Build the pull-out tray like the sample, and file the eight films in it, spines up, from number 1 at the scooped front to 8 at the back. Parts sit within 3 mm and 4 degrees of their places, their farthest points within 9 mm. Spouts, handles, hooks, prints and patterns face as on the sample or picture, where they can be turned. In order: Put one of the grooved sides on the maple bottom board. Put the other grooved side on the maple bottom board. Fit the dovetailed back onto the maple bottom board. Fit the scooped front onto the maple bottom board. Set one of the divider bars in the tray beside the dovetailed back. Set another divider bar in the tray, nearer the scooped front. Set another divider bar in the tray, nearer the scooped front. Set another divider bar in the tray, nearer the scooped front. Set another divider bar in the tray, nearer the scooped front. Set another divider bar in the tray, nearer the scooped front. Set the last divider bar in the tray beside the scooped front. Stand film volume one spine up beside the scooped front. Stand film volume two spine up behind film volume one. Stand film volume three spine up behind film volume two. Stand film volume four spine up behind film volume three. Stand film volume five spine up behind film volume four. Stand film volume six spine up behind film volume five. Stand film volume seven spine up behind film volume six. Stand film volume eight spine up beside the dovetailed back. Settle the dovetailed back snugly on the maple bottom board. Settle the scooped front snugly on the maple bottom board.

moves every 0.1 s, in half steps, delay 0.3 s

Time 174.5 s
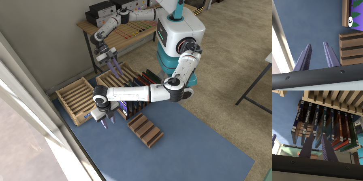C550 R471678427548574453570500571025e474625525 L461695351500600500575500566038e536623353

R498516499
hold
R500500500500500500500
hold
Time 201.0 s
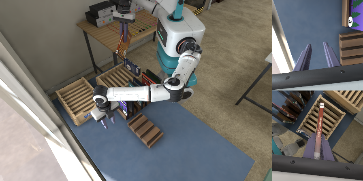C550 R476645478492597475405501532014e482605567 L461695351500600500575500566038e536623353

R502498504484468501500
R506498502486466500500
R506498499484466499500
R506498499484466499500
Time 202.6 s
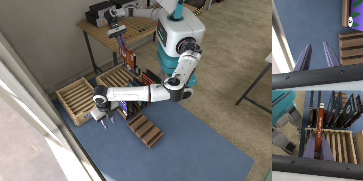C550 R480674479544573448423501437014e485645579 L461695351500600500575500566038e536623353

R500514500
R500504500
hold
hold
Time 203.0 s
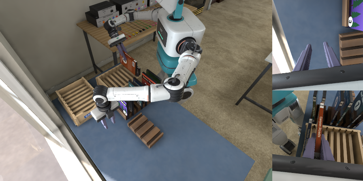C550 R481686480546572448425501434014e486649579 L461695351500600500575500566038e536623353

R500506500499498502500
R500512500
R501516498
R502518497
R502520497498500499500
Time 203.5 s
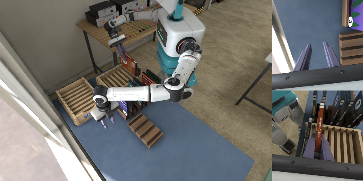C550 R481687480546572448425500434014e487650579 L461695351500600500575500566038e536623353

R501520498
R499522502498500499500
R498522503498500499500
R498520503498500499500
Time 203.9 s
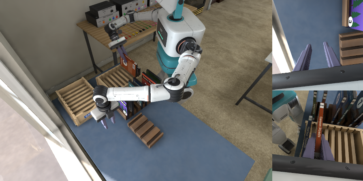C550 R481691479546572448425500434014e487652579 L461695351500600500575500566038e536623353

R499518502498500499500
R499518502
R499516502
hold
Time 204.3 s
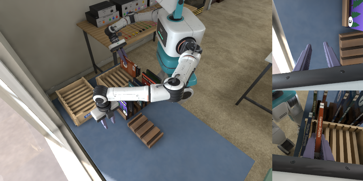C550 R481696479547571447425500434014e488654579 L461695351500600500575500566038e536623353

R500502500
hold
hold
R499508502498500499500
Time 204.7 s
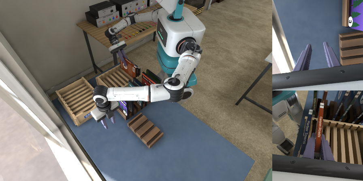C550 R481698480547570447425500434014e489655579 L461695351500600500575500566038e536623353

R498516503
R498526503498500496500
R498534503498500496500
R499532502
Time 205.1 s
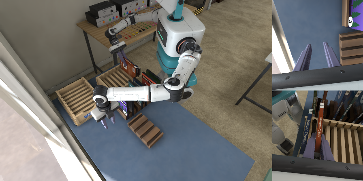C550 R481700480547570446425499434014e489656579 L461695351500600500575500566038e536623353

R499522502500500500510
R499510502500500500504
hold
hold
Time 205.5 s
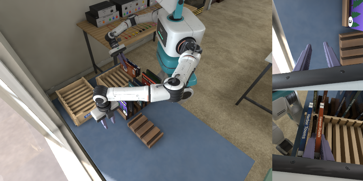C550 R480707480549568445425500433014e490659579 L461695351500600500575500566038e536623353

hold
hold
hold
hold
R501490498
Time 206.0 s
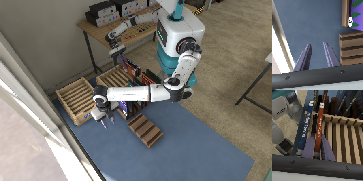C550 R480707480549568445425500434018e490659579 L461695351500600500575500566038e536623353

R501476498
R500456500e493474507
R500440500e491470506
R500432500
R500434500
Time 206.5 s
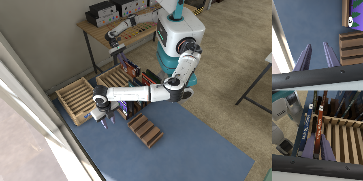C550 R480701480549568445425500434018e489657580 L461695351500600500575500566038e536623353

R500450500
R500470500
R500486500
hold
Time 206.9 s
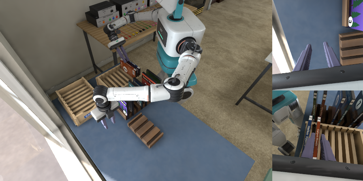C550 R480688480549568445425500434018e488651580 L461695351500600500575500566038e536623353

hold
hold
B501500505
B503500519
L501500498 B506500536
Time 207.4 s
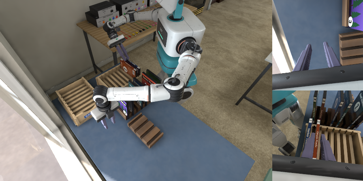C550 R480686480549568445425500434018e487651580 L461695351500600500575500566038e536623353

R499500497 L502502497 B508500545
B508500542
B505500528
hold
